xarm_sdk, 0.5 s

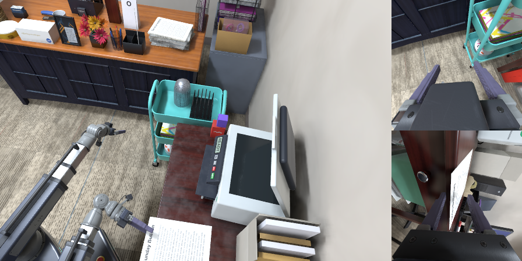R 487 -97 766, 44 -86 -25, 18 -19 97, 50. L 643 548 643, 54 35 -77, 54 -84 0, 80. Camera 431 -354 1867, 40 42 -82, 79 -61 8
right.set_servo_cartesian([486.6, -97.1, 765.9, 104.5, 4.4, 28.2])
right.set_gripper_position(531)
left.set_servo_cartesian([642.6, 547.6, 642.8, 179.8, -40.0, 33.0])
left.set_gripper_position(850)

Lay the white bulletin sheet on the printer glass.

right.set_servo_cartesian([486.7, -97.2, 766.1, 104.3, 4.4, 28.2])
right.set_gripper_position(126)
left.set_servo_cartesian([642.6, 547.7, 642.8, 179.8, -40.0, 33.0])
